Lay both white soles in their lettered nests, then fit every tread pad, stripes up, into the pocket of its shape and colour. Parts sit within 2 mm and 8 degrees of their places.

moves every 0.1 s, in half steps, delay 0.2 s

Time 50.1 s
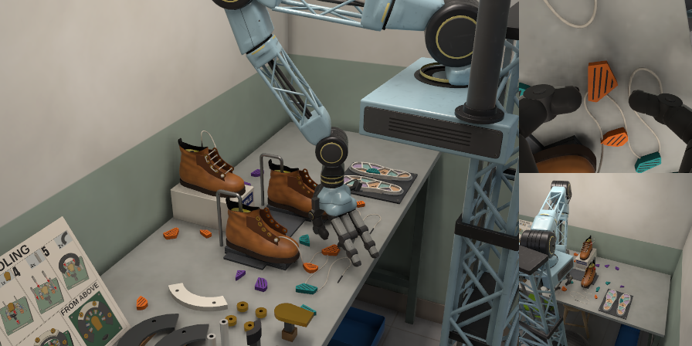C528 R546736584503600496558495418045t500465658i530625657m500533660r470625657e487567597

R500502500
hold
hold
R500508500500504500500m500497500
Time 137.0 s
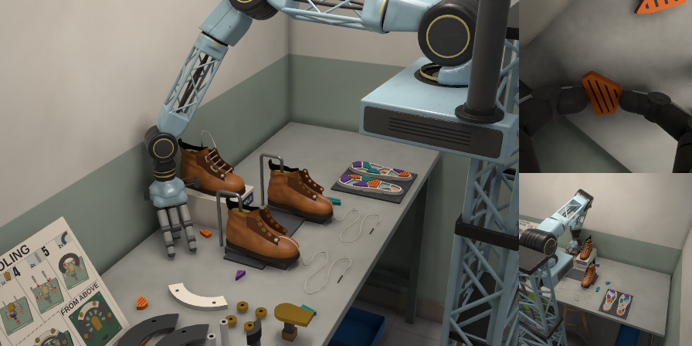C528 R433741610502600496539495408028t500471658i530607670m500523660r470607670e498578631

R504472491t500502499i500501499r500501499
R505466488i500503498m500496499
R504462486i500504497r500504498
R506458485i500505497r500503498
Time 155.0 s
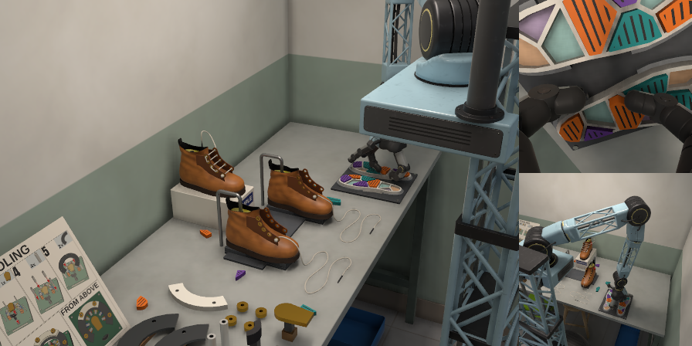C528 R598736685497600504437495578037t500469658i530624657m500529660r470625657e603551691

hold
R500494500
R498488501
R495480507
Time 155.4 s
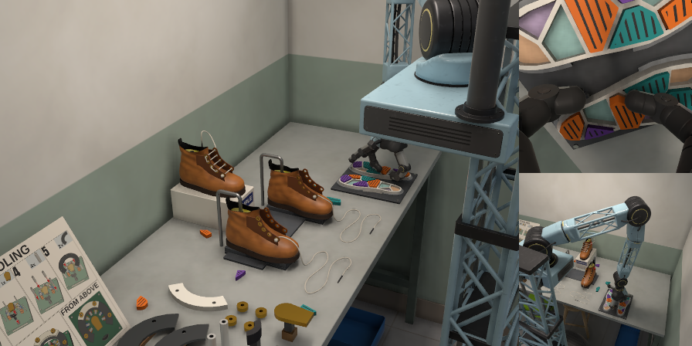C528 R598735685497600504437495578037t500469658i530624657m500529660r470625657e604551691

R494474515
R494476522
R494484522
R495492516
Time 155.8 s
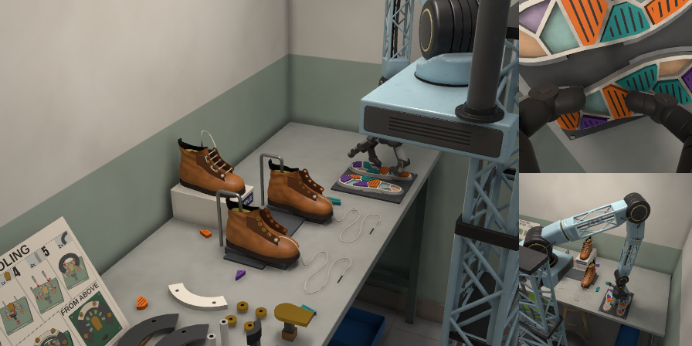C528 R597731688497600504437495578037t500469658i530624657m500529660r470625657e603546689

R498496505
hold
hold
R494490497t500498500m500502500
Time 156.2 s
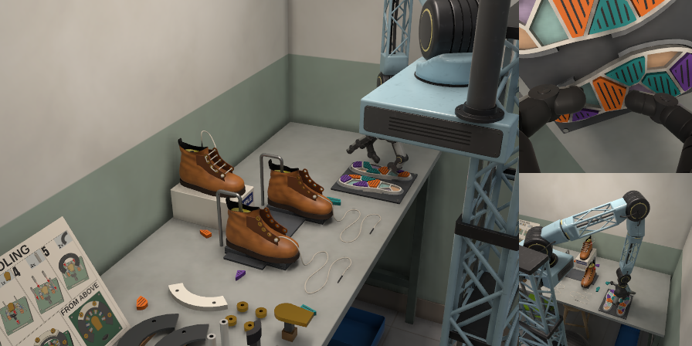C528 R597730690497600504437495578037t500469658i530624657m500529660r470625657e603545688

R484478493t500495500m500505500
R462460480500498500500
R438442466
R416426455499496498500
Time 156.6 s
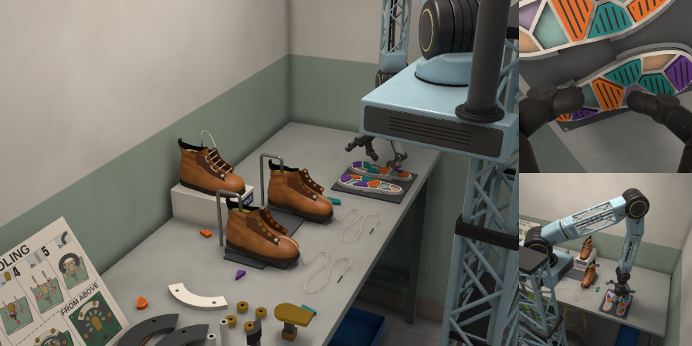C528 R593725688497600504437495577044t500465658i530624657m500533660r470625657e599540686

R402414447499494498500
R396406443499492498500
R398402444499492498500
R403406449499492498500
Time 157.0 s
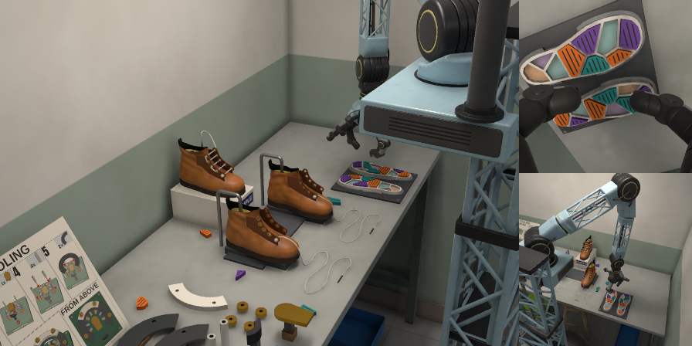C528 R574708677497600504434495575047t500464658i530624657m500534660r470625657e580523674

R410414454500492500500
R416422455500492500500
R419428458499492498500
R419430458499492498500
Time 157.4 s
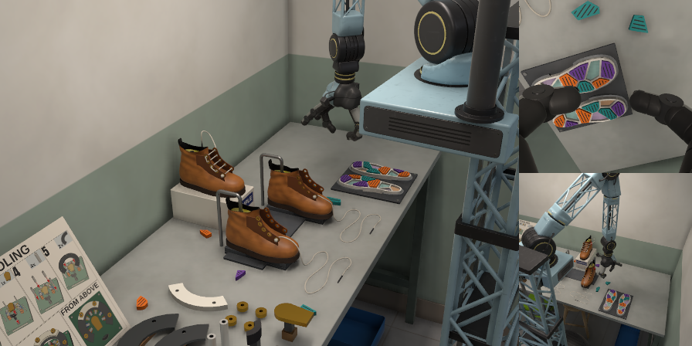C528 R555689667498600504430495571047t500464658i530624657m500534660r470625657e564505653

R416432455499490498500
R409434452499490498500e467452399
R401438450501488497500e480458410
R398446447501488497500e479468420
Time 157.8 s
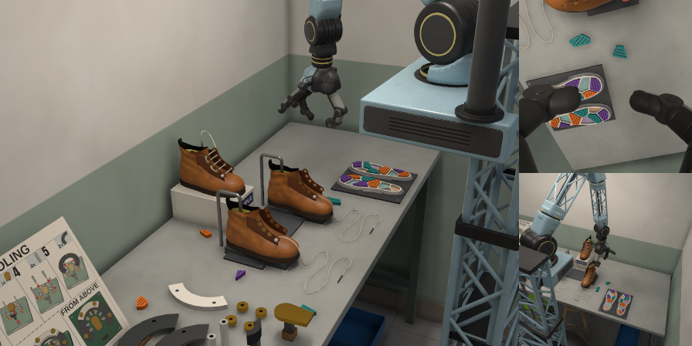C528 R537675658499600504425496566047t500464658i530624657m500534660r470625657e554493631

R394458444502486499500
R391476444502486499500
R390490442501486497500
R393498443499486498500
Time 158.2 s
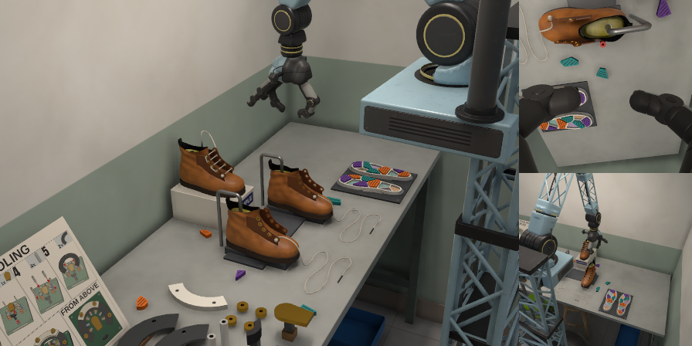C528 R515666646500600505419497559047t500464658i530624657m500534660r470625657e547489614

R396500443500486500500
R399500446502486499500
R404500446502486499500
R407500448502486499500
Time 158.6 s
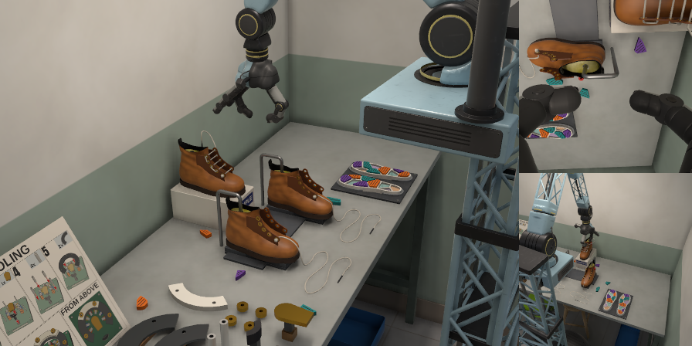C528 R493666635501600506414498550047t500464658i530624657m500534660r470625657e536492604

R412502453500488500500
R418514454501488502500
R423528456501490502500
R431546458502490499500
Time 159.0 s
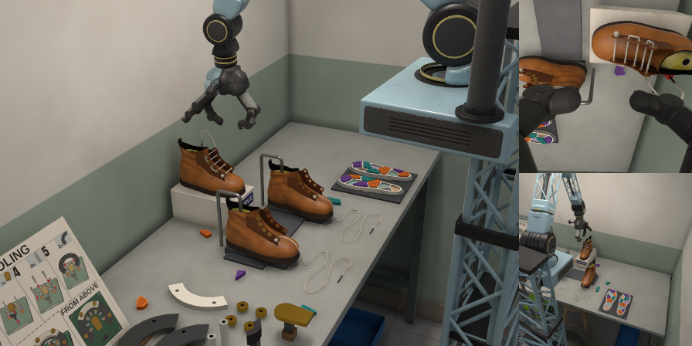C528 R474667624501600507409498542047t500464658i530624657m500534660r470625657e527497596

R438558461502490499500
R445572466501492502500
R451582470501494502500
R463592475
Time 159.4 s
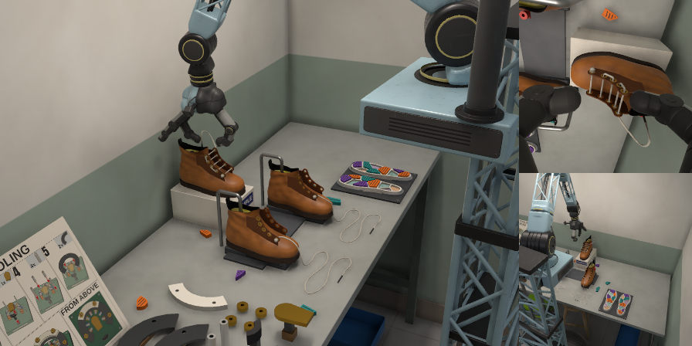C528 R461678616502600508407499536047t500464658i530624657m500534660r470625657e514509592

R473596481501496502500
R484600488
R494600494
R499598498
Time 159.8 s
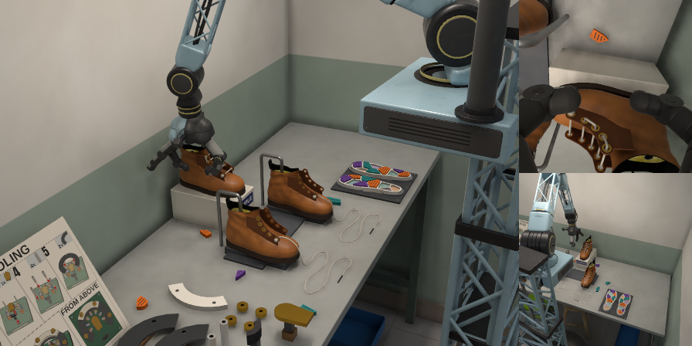C528 R454698612502600509406499533047t500464658i530624657m500534660r470625657e502526590

R501596502
R501590502
R501582502
R503572501
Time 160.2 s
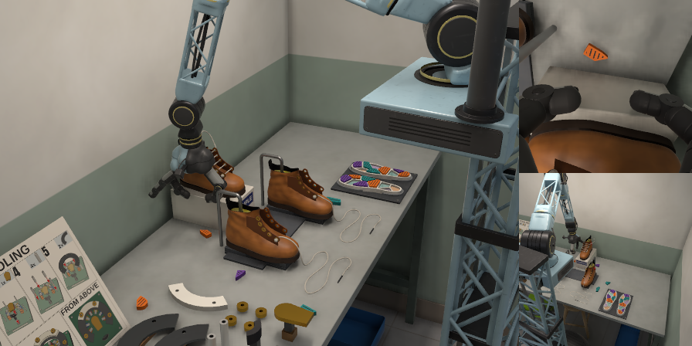C528 R454719612502600509406499533047t500464658i530624657m500534660r470625657e493542591

R504564500
R506552499
R509540500
R511528499
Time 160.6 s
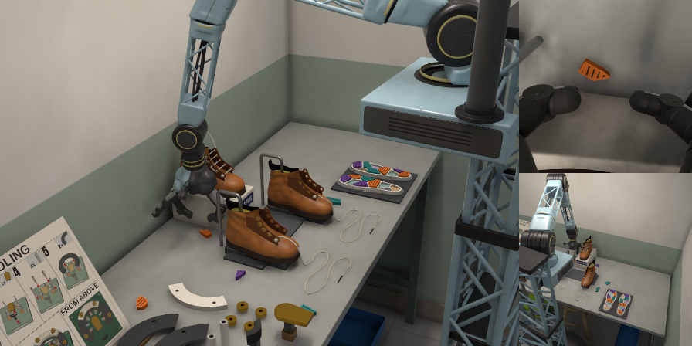C528 R455733611502600509406499533047t500464658i530624657m500534660r470625657e489554591

R511520499
R508512498
R504508500
R503504501
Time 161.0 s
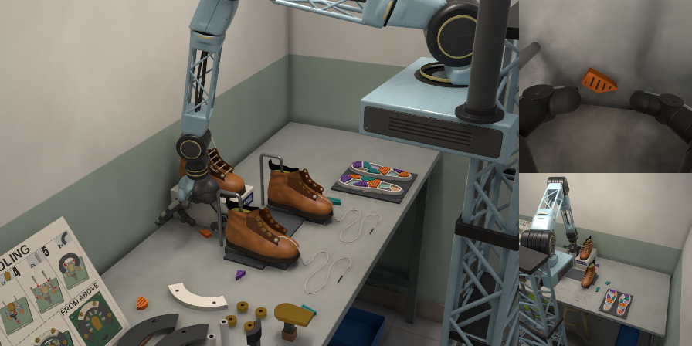C528 R457738611501600509406498533047t500464658i530624657m500534660r470625657e488558591

hold
hold
hold
R501502497497504499500
R503504496496508500500
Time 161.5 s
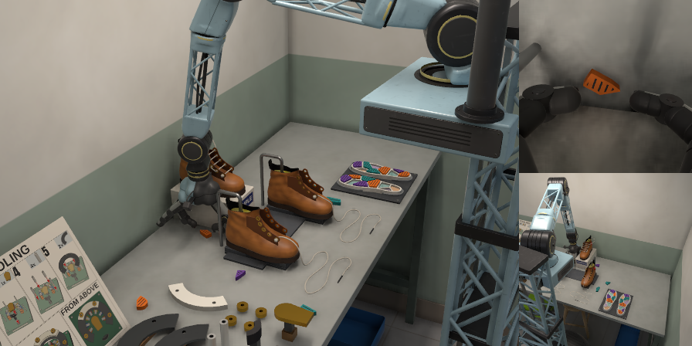C528 R457738611501600509406498533047t500464658i530624657m500534660r470625657e488559592

R503506498496508500500
R503508498
R501510497
R500510500
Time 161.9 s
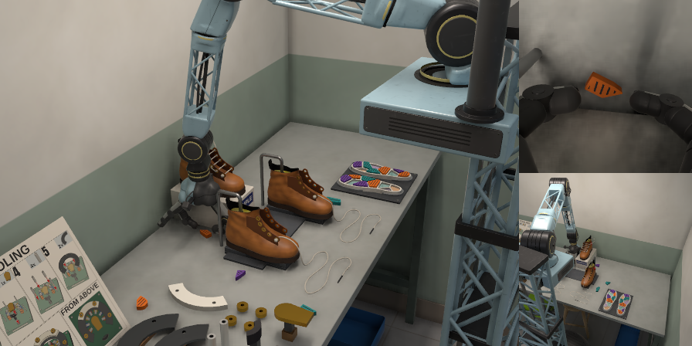C528 R457739611502600506407499538047t500464658i530624657m500534660r470625657e488559594

R500506500500502500500
hold
hold
hold
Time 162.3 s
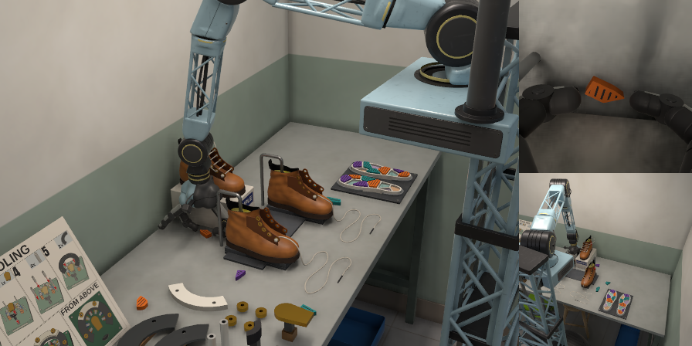C528 R458741610502600506408499538047t500464658i530624657m500534660r470625657e488561594

Rt500502500m500497500
Rt500504500m500495500
hold
Rt500503500m500495500
Rt500506500m500495500
Rm500495500
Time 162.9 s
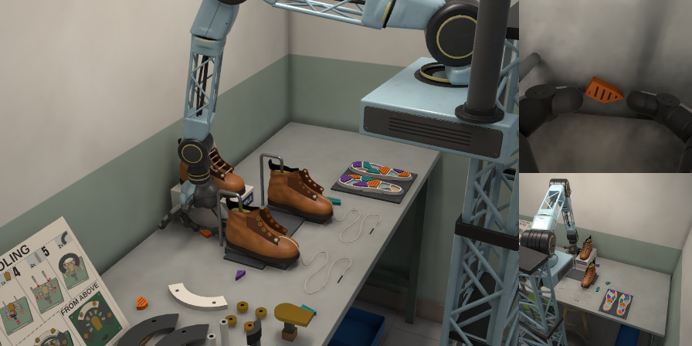C528 R457741610502600506408499538039t500467658i530624657m500530660r470625657e488561594

Rm500495500
Rt500499500m500499500
Rt500500499i500497503m500496498r500498502
Rt500501498i500493506m500495497r500493506
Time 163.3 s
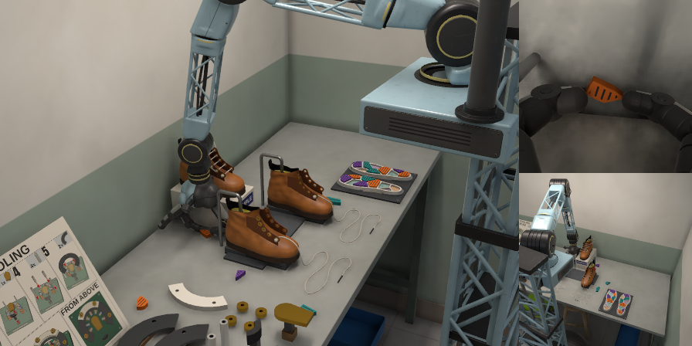C528 R457741610502600506408499538032t500470658i530624657m500526661r470625657e488561594

Rt500503498i500493506m500495498
Ri500492506r500492507
Ri500492506r500492506
Ri500492506r500492506
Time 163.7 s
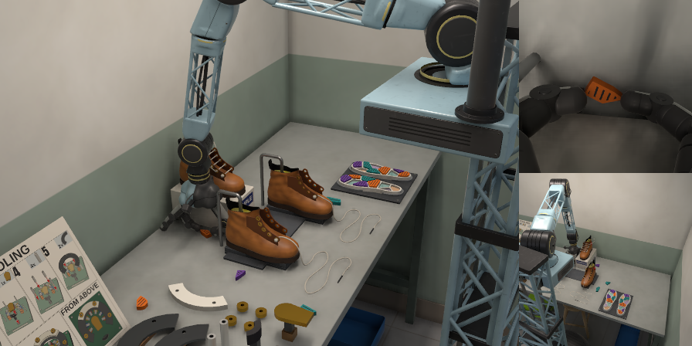C528 R457741610502600506408499538032t500470657i530617663m500525659r470618663e488561594

Ri500492505
Ri500492505r500495503
Ri500493504r500497502
Ri500492504r500498501
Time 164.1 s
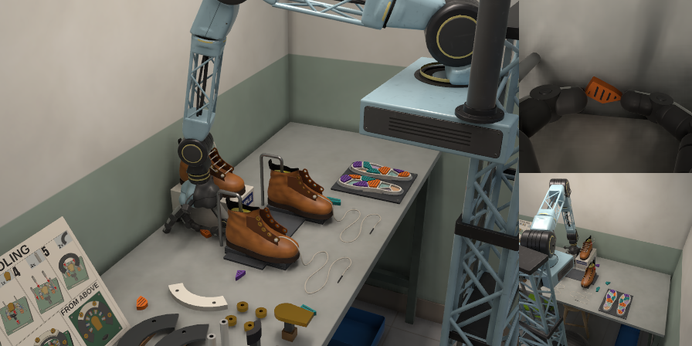C528 R457741610501600506408499538031t500470657i530608670m500525660r470608670e488561594

Ri500493504r500497502
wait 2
R498494501499498498500t500503500i500496502m500496499r500499500
R497484502i500498501r500501499
R494474501502496499500t500502500i500501500m500497499
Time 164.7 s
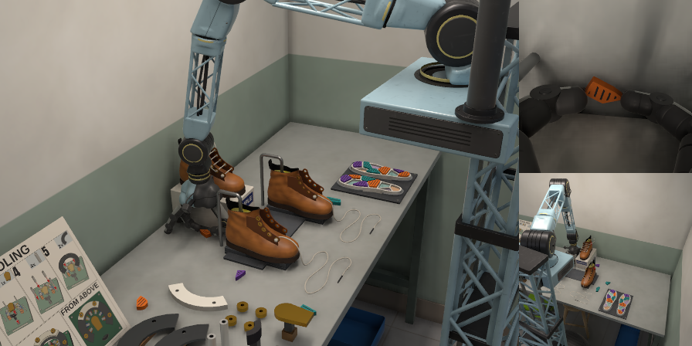C528 R457740610501600506408499538031t500470657i530605671m500525660r470606672e488560595

R492466502502494499500i500504498
R489460501502494499500i500505497r500502498
R490458503502494499500i500504497r500503498
R492452502i500504497r500504498
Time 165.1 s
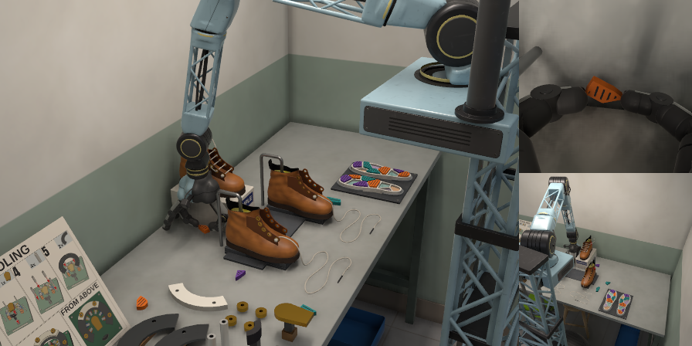C528 R456735611501600507406499535031t500470658i530605671m500525660r470606671e490555593

R494440501502498499500i500504498r500503498
R498424501502498499500i500503498r500502498
R500412500i500502499
R498402501r500502499
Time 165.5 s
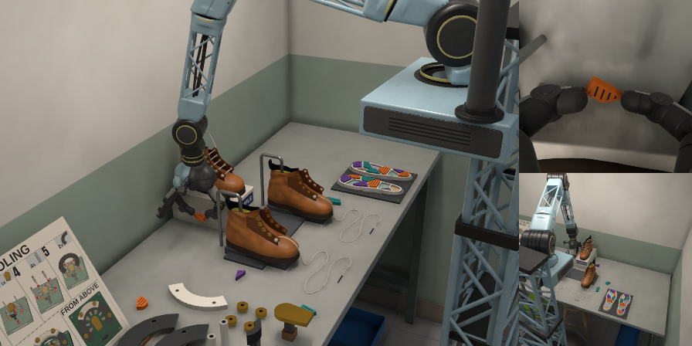C528 R454723611501600508405499533031t500470658i530611668m500525660r470610668e493544591

R501396502i500501499r500502499
R501392502
R505390504
R517394511
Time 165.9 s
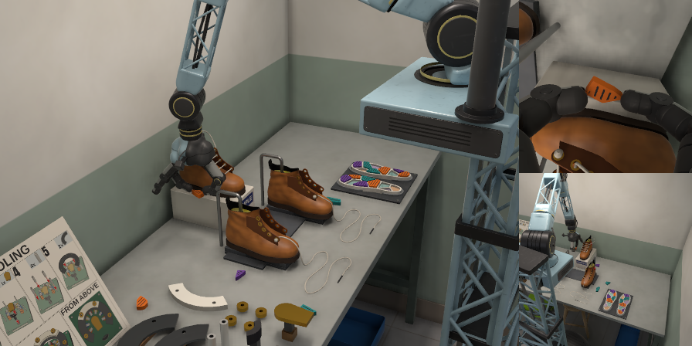C528 R454702611501600508405498532031t500470658i530612667m500525660r470612667e501526590

R530398522
R553406537
R571416550499498498500
R582432557
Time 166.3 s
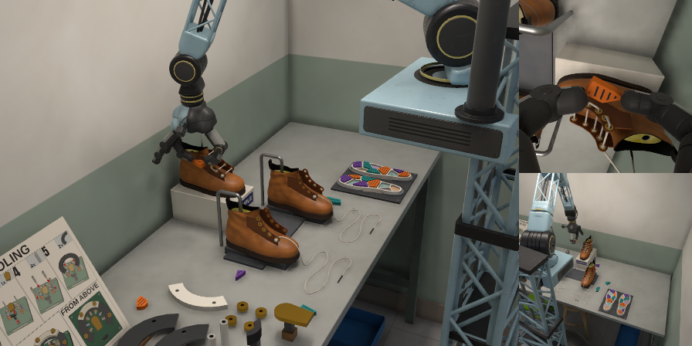C528 R459680614501600508405498532031t500470658i530612666m500525660r470612667e515508591

R583446559499498498500
R583466559499498498500
R583484559499498498500
R585496558500498500500
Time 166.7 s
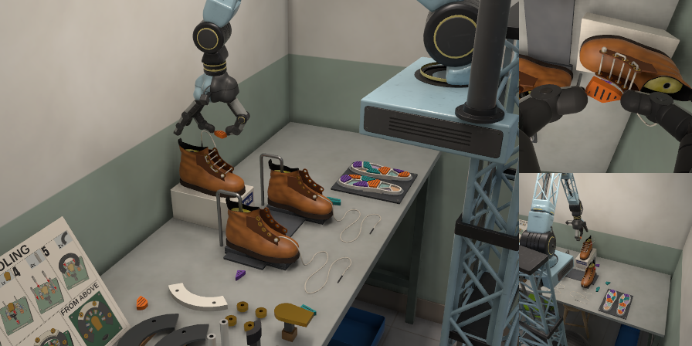C528 R476667626500600508405498531031t500470658i530612666m500525660r470612667e529496599

R583498559500498500500
R585500558499498498500
R583500559499498498500
R583502559
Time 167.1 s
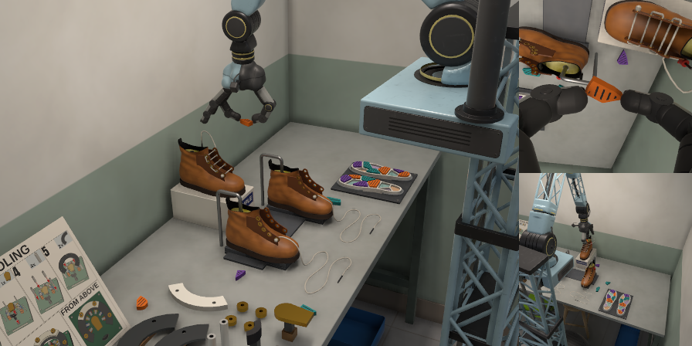C528 R493665638500600507404498529031t500470658i530612666m500525660r470612667e538492608

R585504558501498497500
R585514558
R585526558500498500500
R585544558500498500500
